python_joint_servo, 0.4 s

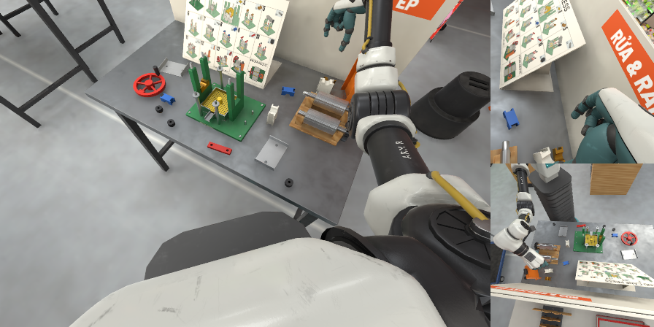R joints 58 30 65 34 -89 -20, 624 -454 239, -1 1 -100, 99 16 -1, 45, tips 15 5 125, 15 86 126, 6 44 74, -10 40 66, -21 39 60. Torso joints 356. Base. Camera 71 -21 637, 44 -12 -89, -25 -97 1
arm.servo_j([1.005, 0.522, 1.135, 0.588, -1.555, -0.345])
arm.gripper.move(0.045)
arm.move_thumb(0.015, 0.005, 0.125)
arm.move_index(0.015, 0.086, 0.126)
arm.move_middle(0.006, 0.044, 0.074)
arm.move_ring(-0.010, 0.040, 0.066)
arm.move_little(-0.021, 0.039, 0.060)
torso.move(0.356)
base.move(0.000, 0.000, 0.000)

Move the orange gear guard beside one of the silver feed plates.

arm.servo_j([1.018, 0.639, 1.065, 0.484, -1.470, -0.127])
arm.gripper.move(0.029)
arm.move_thumb(0.015, 0.014, 0.124)
arm.move_index(0.015, 0.078, 0.126)
arm.move_middle(0.006, 0.043, 0.074)
arm.move_ring(-0.010, 0.040, 0.067)
arm.move_little(-0.021, 0.038, 0.060)
